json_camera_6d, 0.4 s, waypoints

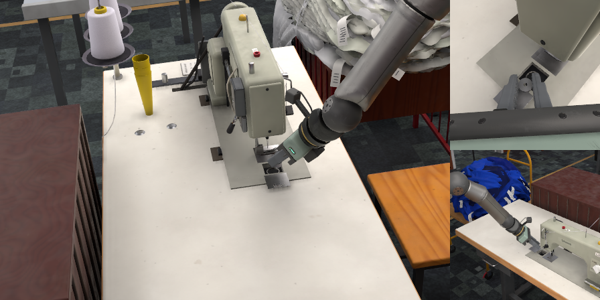R 114 17 1631, -51 40 76, 59 -48 65, 20. Camera 961, -8 -83 -55
{"arm": {"position": [0.114, 0.017, 1.631], "rotation": [-0.630, -0.777, -0.012, 0.586, -0.485, 0.649], "gripper": 0.020}}

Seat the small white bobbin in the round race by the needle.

{"arm": {"position": [0.105, 0.015, 1.659], "rotation": [-0.621, -0.784, -0.004, 0.601, -0.479, 0.640], "gripper": 0.017}}
